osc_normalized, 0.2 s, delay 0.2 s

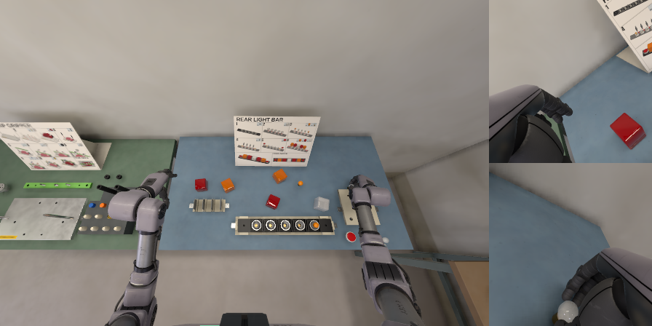R 466 -580 37, 1 0 -100, 87 -50 0, 24, tips 16 28 123, 22 67 125, 5 68 124, -11 40 65, -27 38 58. L 400 309 232, 0 0 -100, -100 0 0, 96, tips 15 12 123, 26 -105 124, 5 -106 125, -16 -106 122, -40 -102 103. Base. Head 0 66. Camera 220 0 892, 41 0 -91, 0 -100 0

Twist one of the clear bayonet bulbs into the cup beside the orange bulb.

[-0.002, 0.001, 0.001, 0.000, 0.000, 0.000, 0.36, 0.000, 0.000, 0.000, 0.000, 0.000, 0.000, 0.000, 0.000, 0.000, 0.000, 0.000, 0.000, 0.000, 0.000, 0.000, 0.000, 0.000, 0.000, 0.000, 0.000, 0.000, -1.00, 0.000, 0.000, 0.000, 0.000, 0.000, 0.000, 0.000, 0.000, 0.000, 0.000, 0.000, 0.000, 0.000, 0.000, 0.000, 0.000, 0.000, 0.000, 0.000, 0.000]
